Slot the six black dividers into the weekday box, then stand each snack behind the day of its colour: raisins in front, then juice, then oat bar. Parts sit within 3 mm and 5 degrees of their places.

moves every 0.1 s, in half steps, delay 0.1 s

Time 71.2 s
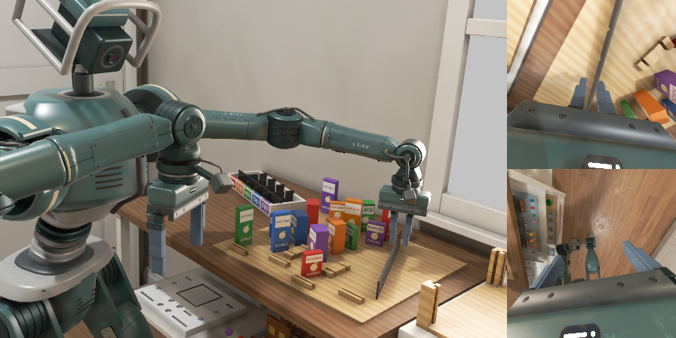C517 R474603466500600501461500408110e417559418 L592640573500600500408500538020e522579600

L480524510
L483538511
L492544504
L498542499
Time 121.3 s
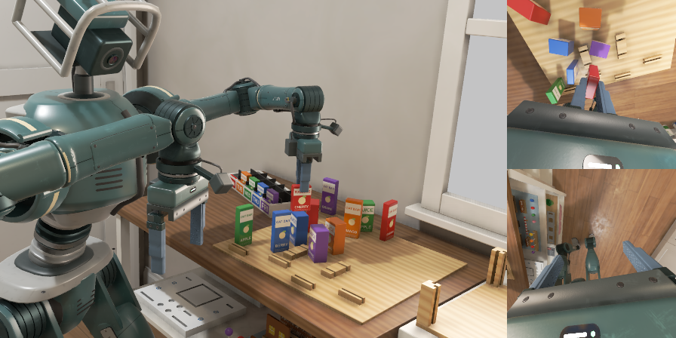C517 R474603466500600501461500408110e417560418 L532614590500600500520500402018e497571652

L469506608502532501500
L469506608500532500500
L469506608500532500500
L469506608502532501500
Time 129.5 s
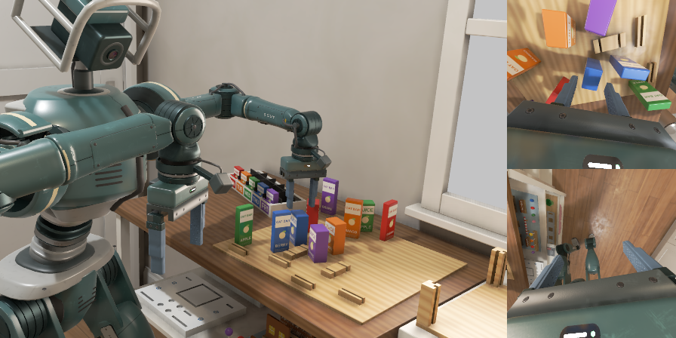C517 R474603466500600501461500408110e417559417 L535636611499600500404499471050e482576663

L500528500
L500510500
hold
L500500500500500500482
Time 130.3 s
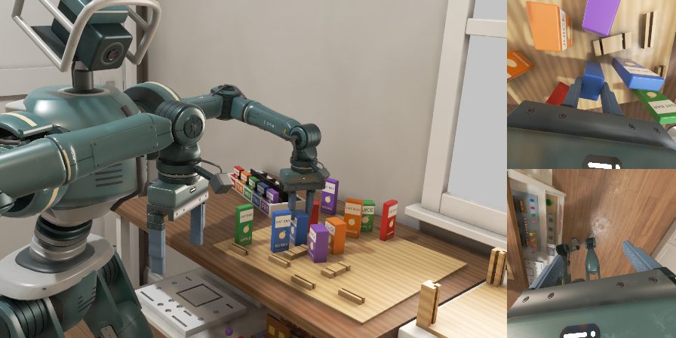C517 R474603466500600501461500408110e417559417 L535641611500600500404499471033e483577663

hold
L499472504500500500497
L498446512500500500496
L495432532500500500508
L489432554500498500500
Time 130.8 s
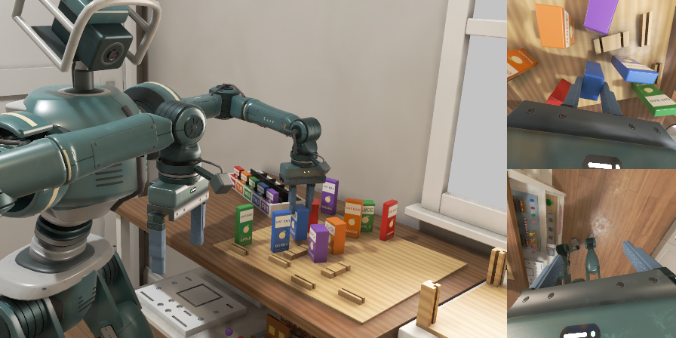C517 R474603466500600501461500408110e417559417 L535634613500600500404500471033e480576665

L486444580500496500500
L482462596500494500500
L481476606500492500500e432510522
L482482608502492501500e438514518
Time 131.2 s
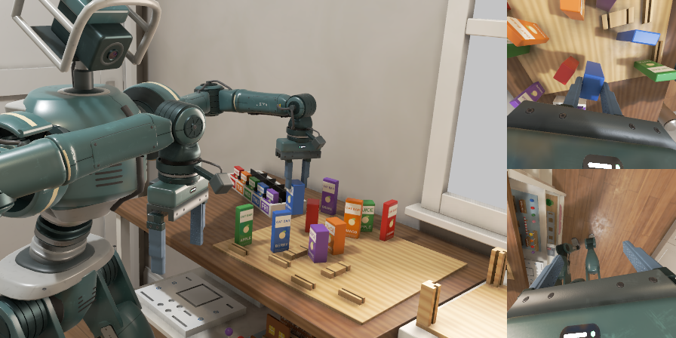C517 R474603466500600501461500408110e417559418 L532623630500600499405500468033e467576670

L481484610502494501500e445512512
L480484608500494500500e450508510
L480486608500494500500
L480486608502494501500
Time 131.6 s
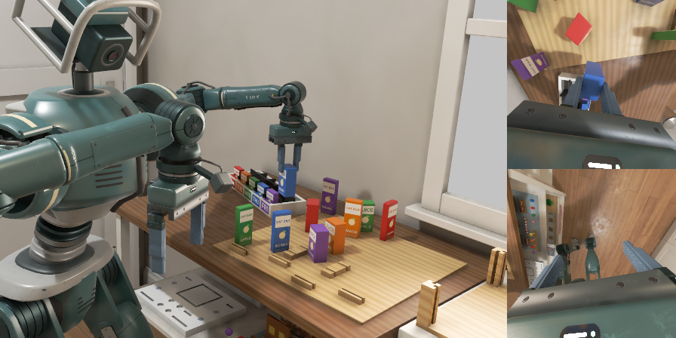C517 R474603466500600501461500408110e417559418 L528620651500600499407500464033e458578672

L482486608502494501500
L482492608500494500500
L483510600500494500500e485506501
L484528586
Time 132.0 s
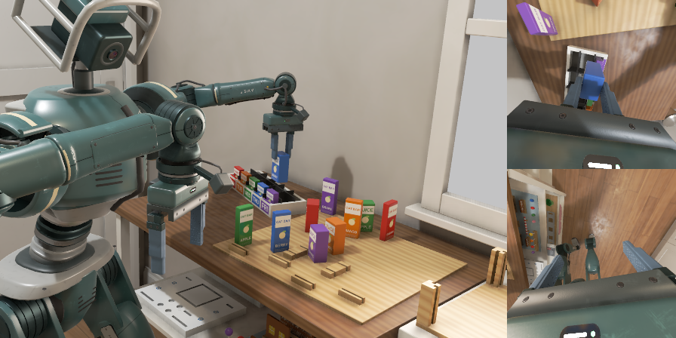C517 R474603466500600501461500408110e417559417 L524618677500600499409499459033e451579673

L490540556503498499500
L495542526
L499528508
hold
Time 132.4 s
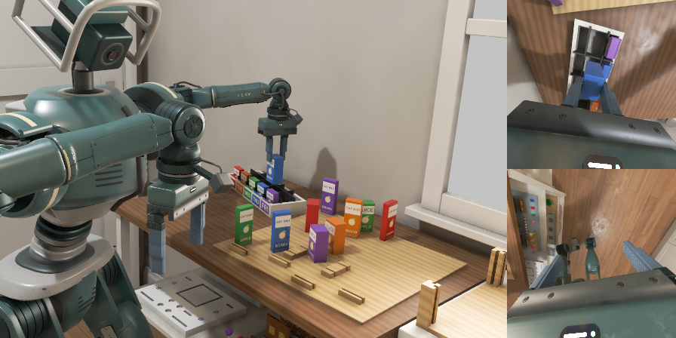C517 R474603466500600501461500408110e417559417 L522627687500600500409500458033e449579673

hold
hold
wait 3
L501520498
L501540498
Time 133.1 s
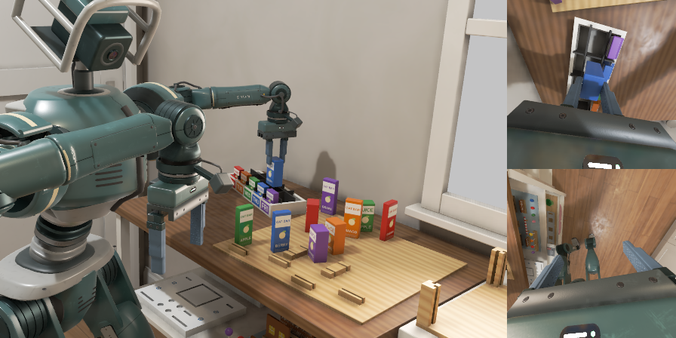C517 R474603466500600500461500408110e417559418 L522627687500600500409500458033e449579673

L500554500e498510499
L500554500
L500546500
L500532500
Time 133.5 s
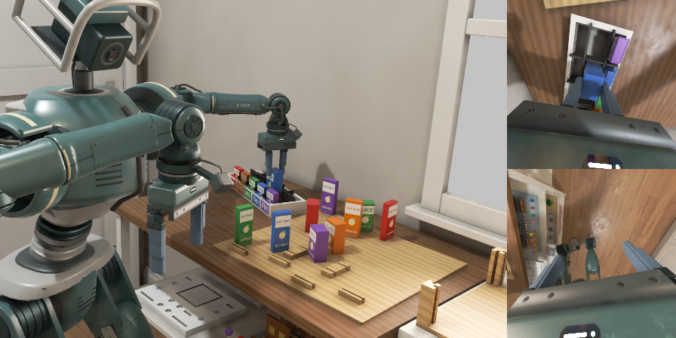C517 R474603466500600500461500408110e417559417 L522639687500600500409500458033e449580673

L500514500
hold
hold
L500500500500500500511
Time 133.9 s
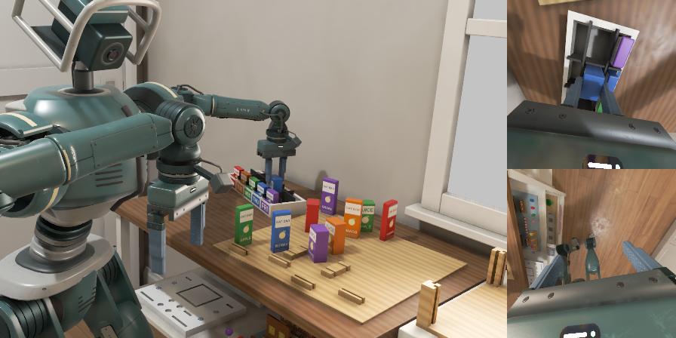C517 R474603466500600500461500408110e417559417 L522642687500600500409500458033e449580673

hold
hold
hold
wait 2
L501474496
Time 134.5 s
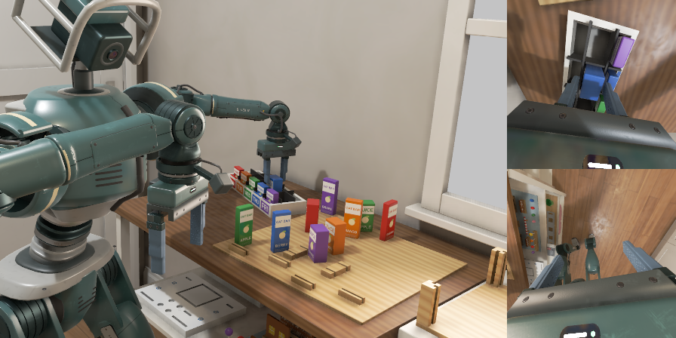C517 R474603466500600501461500408110e417559417 L522642687500600500409500458044e449580673

L504448489500500500506
L512438468
L522442446
L532460422e529500498
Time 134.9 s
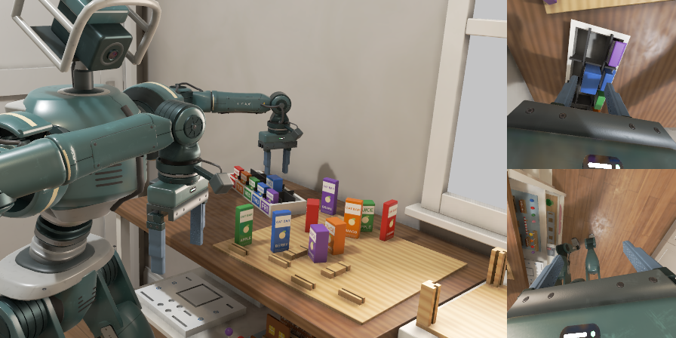C517 R474603466500600500461500408110e417559417 L524631683500600500409500458050e450579673

L538480407e536502496
L540494402e543500494
L540500400
L540504400
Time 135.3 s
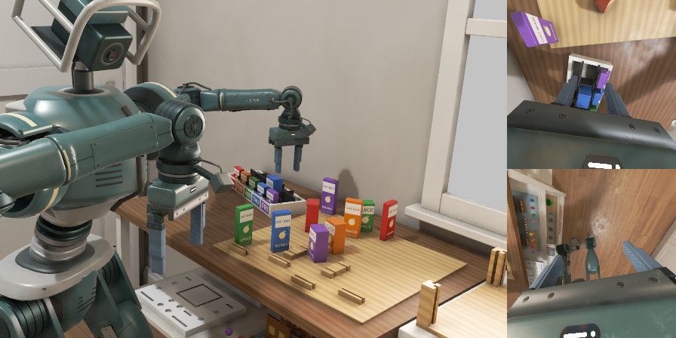C517 R474603466500600500461500408110e417559418 L532627663500600500409500458050e459578672

L542504400
L542504400
L540504400
L540504400
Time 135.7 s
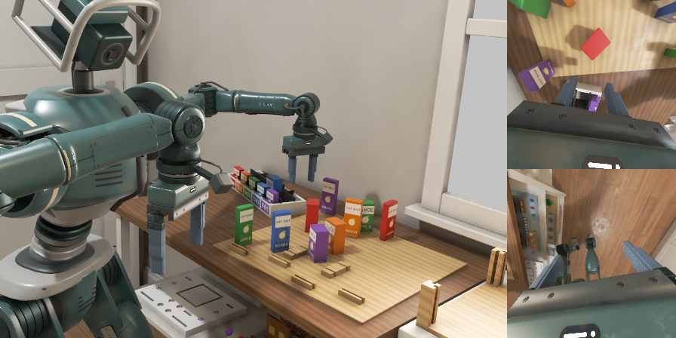C517 R474603466500600500461500408110e417559417 L541628642500600500409500458050e473576668

L540504400
L540502400
L540504400
L540504402
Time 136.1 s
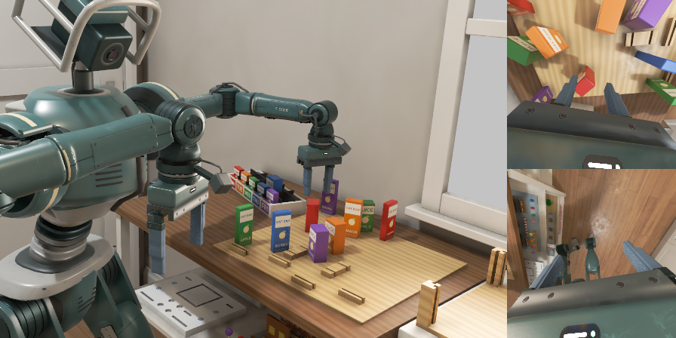C517 R474603466500600500461500408110e417559417 L549629620500600500409500458050e489575659

L538504407e565490445
L532502424e550490454
L523500447e536492464
L511500474
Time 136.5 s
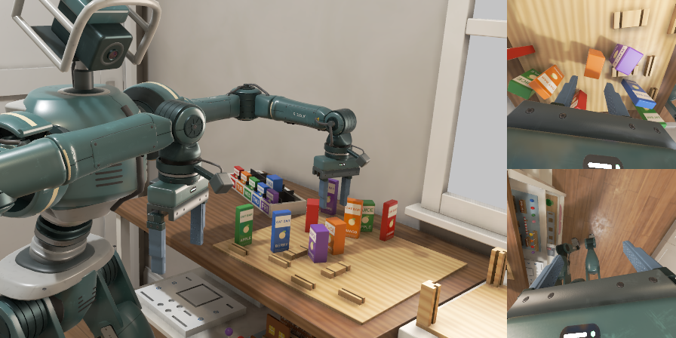C517 R474603466500600500461500408110e417559417 L556630603500600500409500458050e499574651

L503500492
hold
hold
hold
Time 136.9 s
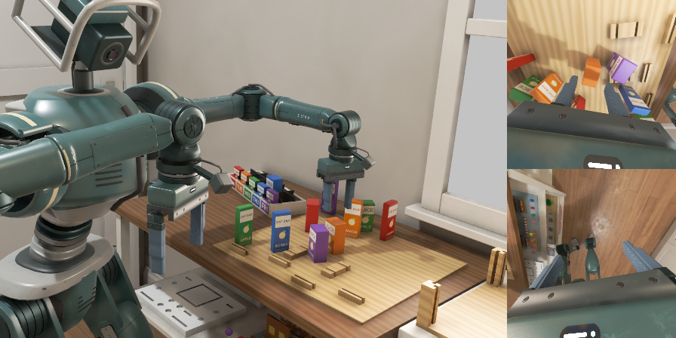C517 R474603466500600501461500408110e417559417 L558630600500600500409500458050e501574649

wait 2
L500524500500502500500
L500548500
L502556501
L502546501
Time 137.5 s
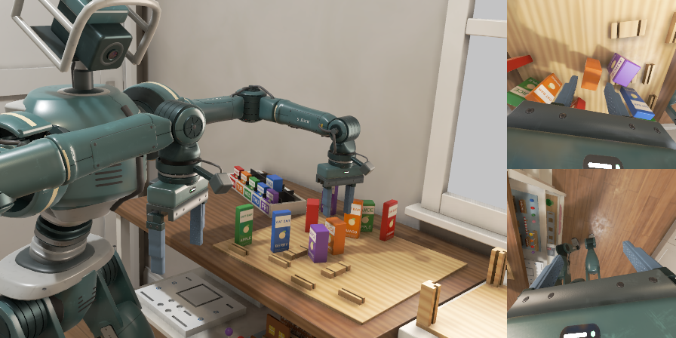C517 R474603466500600501461500408110e417559417 L557636600500600500409500459050e501576649

L500528500
hold
hold
L500498500500500500482
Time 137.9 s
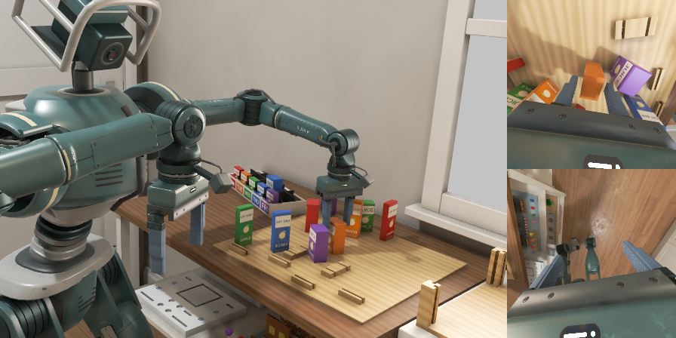C517 R474603466500600501461500408110e417559417 L558641600500600500409500459050e501577648

hold
hold
hold
hold
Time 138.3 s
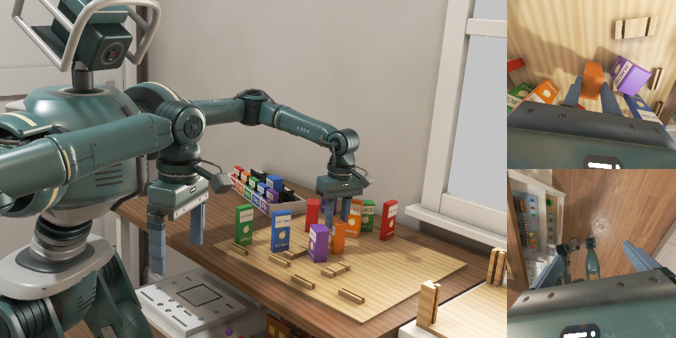C517 R474603466500600501461500408110e417559417 L558641600500600500409500459033e501577648

hold
L499474502500500500497
L498446506500500500496
L493426512500500500508
L489420524
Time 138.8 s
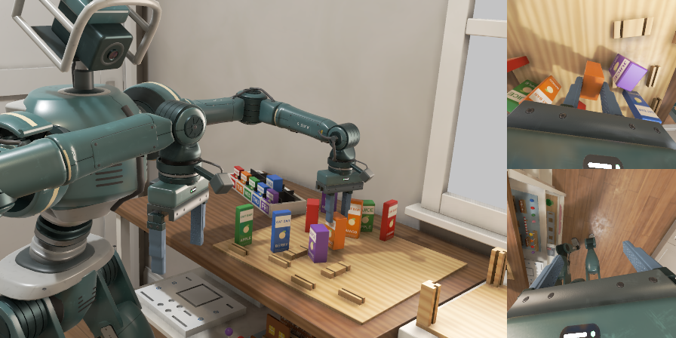C517 R474603466500600501461500408110e417559417 L557634601500600500409500459033e500575650

L482424543
L475434559
L468448576
L462464588
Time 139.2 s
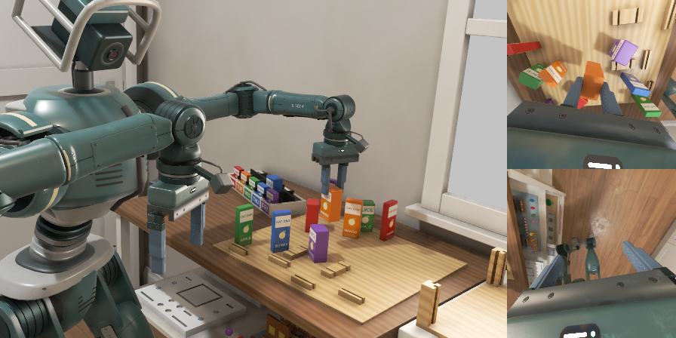C517 R474603466500600501461500408110e417559417 L554620609500600500409500459033e495573655

L459480596
L458494600
L458498600
L458500600
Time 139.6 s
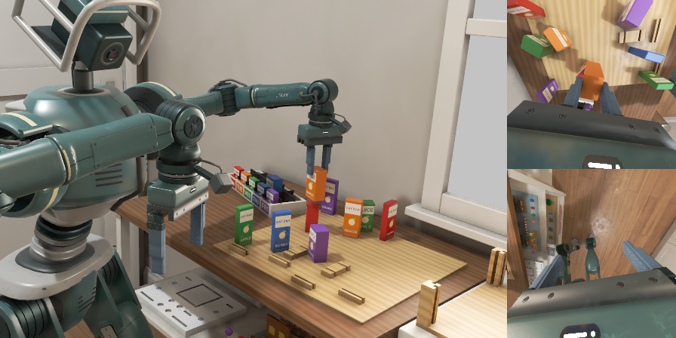C517 R474603466500600501461500408110e417559417 L544615632500600500409500459033e477575666

L458500600e431518526
L457500601e436522519
L458500600500498500500
L460500600
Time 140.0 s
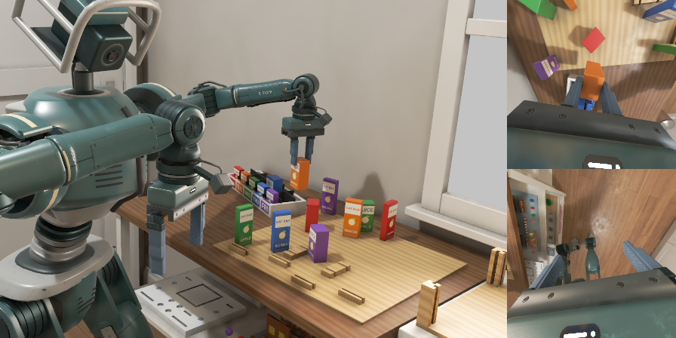C517 R474603466500600501461500408110e417559418 L535615653500600500409500459033e463579671

L458502600
L458502600e452488510
L458500598e457478508
Re498498499 L458498600e460474505
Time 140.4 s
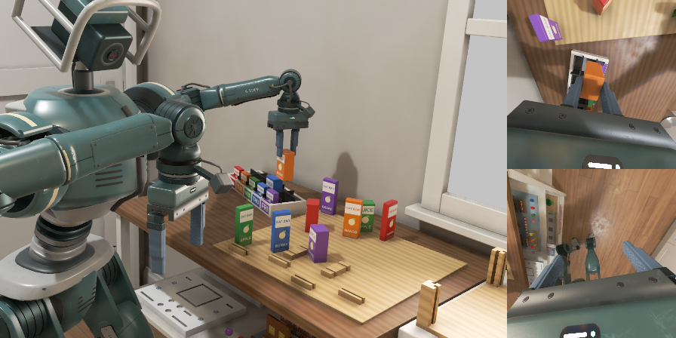C517 R474603466500600501461500408110e417559418 L527616672500600499409500458033e455579673

L458500600e470480502
L458502600e478492503
L458506598
L459514596
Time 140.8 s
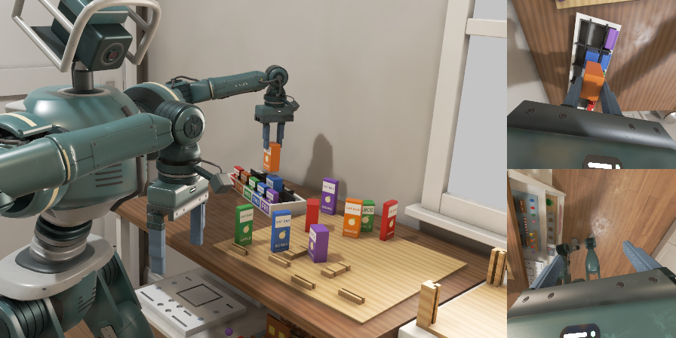C517 R474603466500600501461500408110e417558418 L518616693500600499409500458033e448576674

L462526588
L469538574
L480544548
L491542524
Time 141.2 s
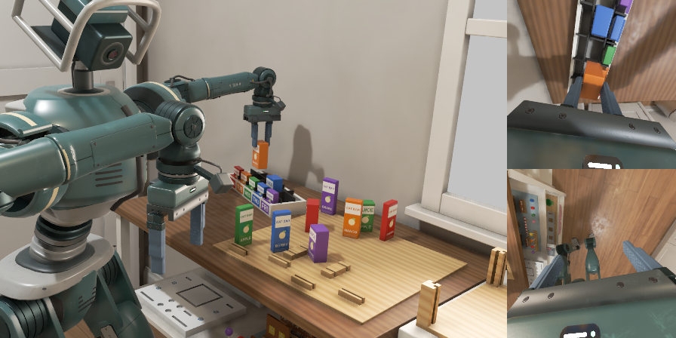C517 R474603466500600501461500408110e417558418 L510622714500600499409500458033e447575674

L497526508
hold
hold
L500498500
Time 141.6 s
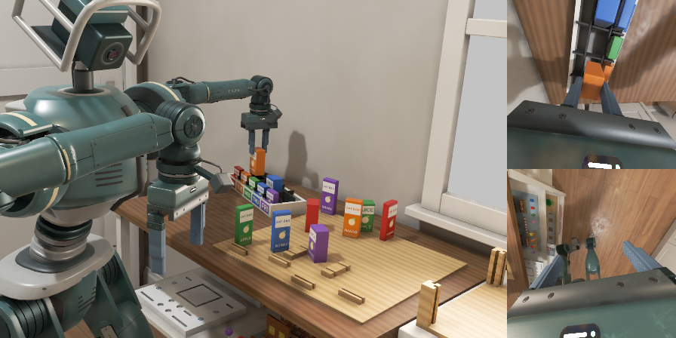C517 R474603466500600501461500408110e417558418 L509627716500600500409500458033e447576674

hold
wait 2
L500518500
L502538501e503514499
L502552501e502516501
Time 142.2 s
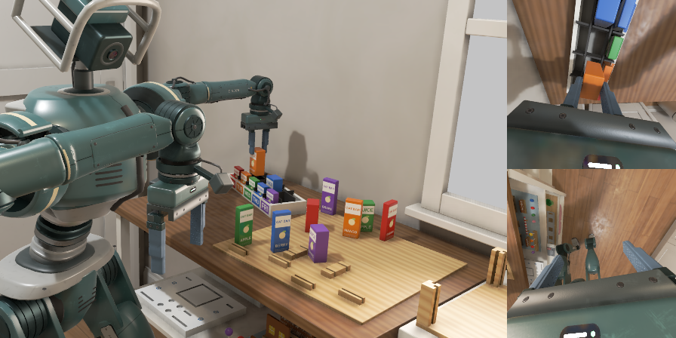C517 R474603466500600501461500408110e417558418 L509628716500600500409500458033e447576674

Re500502500 L500554500e503514499
L497544501e504512501
L500530500
L500516500
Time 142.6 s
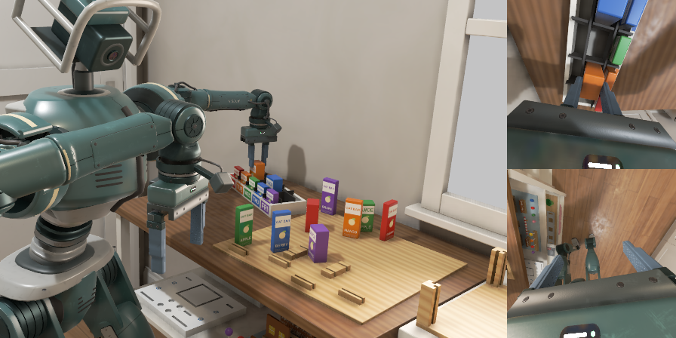C517 R474603466500600500461500408110e417559418 L509639716500600500409500458033e447579674

hold
hold
hold
L500498500500500500511
hold
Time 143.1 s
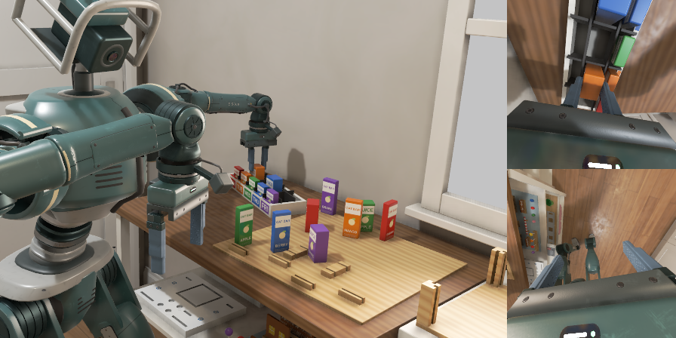C517 R474603466500600500461500408110e417559418 L509641716500600500409500458037e448580673

hold
hold
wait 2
L501476496
L507450492500500500506
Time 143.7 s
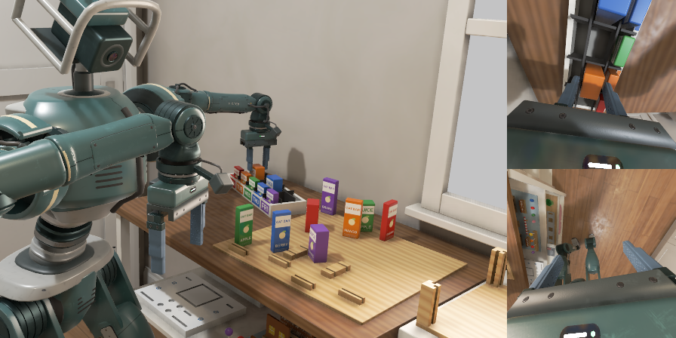C517 R474603466500600500461500408110e417559418 L509641716500600500409500458044e448580673

L521438478
L535440462500496500500
L548456449500484500500
Re501500498 L557476442500470500500e530500498
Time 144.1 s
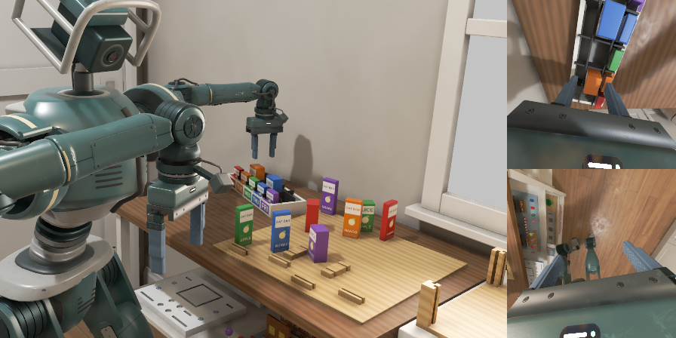C517 R474603466500600500461500408110e417559418 L515628710500600500410500456050e448577673

L567490433500464500500e539504497
L571498428500464500500e543500494
L571502426500464500500e550500492
L572500424500464500500
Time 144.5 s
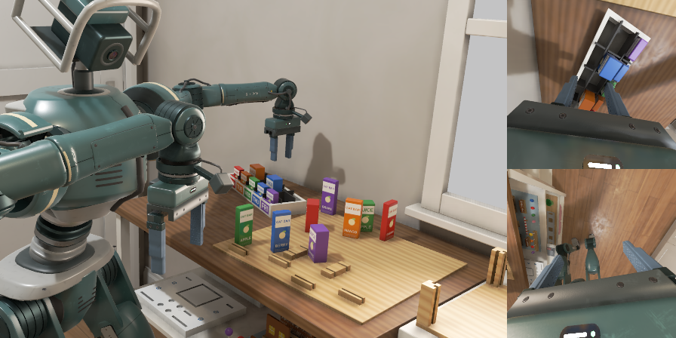C517 R474603466500600500461500408110e417559417 L531626693500600500427500432050e459576672

L572500424500464500500
L572500424498464499500
L572500424498464499500
L572498424500464500500
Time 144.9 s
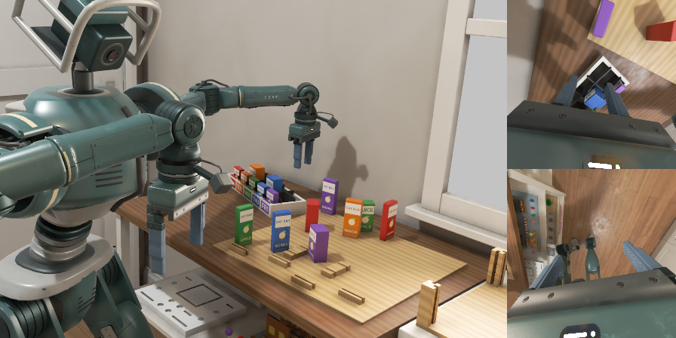C517 R474603466500600500461500408110e417559417 L544626679500600500445500417050e468576670

L574498425500464500500
L574500425500464500500
L572502424500464500500
L572500424500464500500e571496451
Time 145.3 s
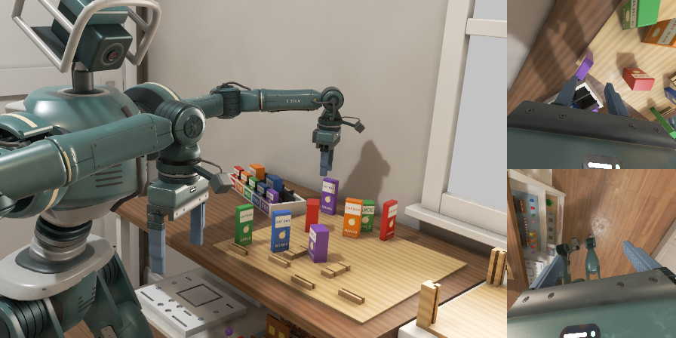C517 R474603466500600500461500408110e417559417 L562626661499600500472500404050e487576660

Re500498500 L571500426500464500500e568492446
L569500427500464500500
L564502434501468498500
L558508440501474498500
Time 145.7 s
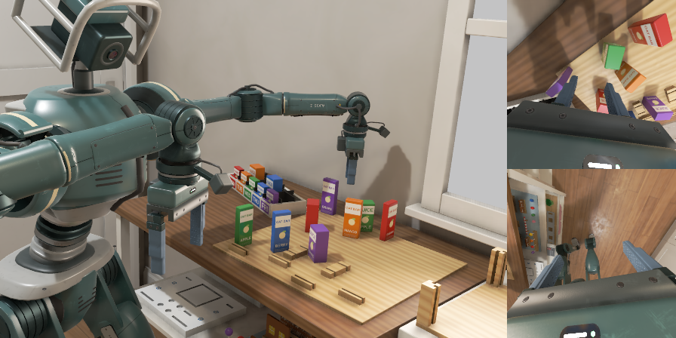C517 R474603466500600500461500408110e417559417 L575626647499600500495500400050e499575651

L543516456500486500500
L528520470
L514516486
hold
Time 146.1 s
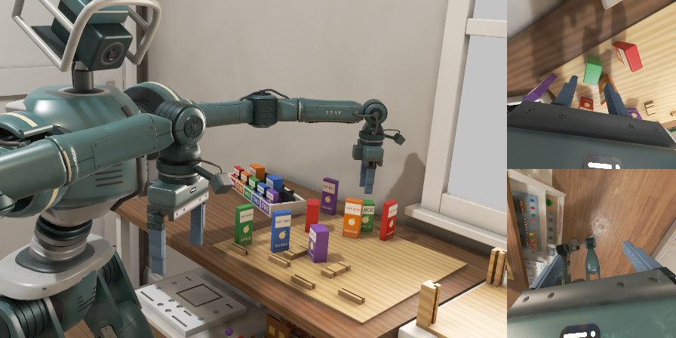C517 R474603466500600500461500408110e417559417 L583630638499600500504500400050e508576639

L500500500
hold
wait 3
L502524501500498500500
L504546501500496500500
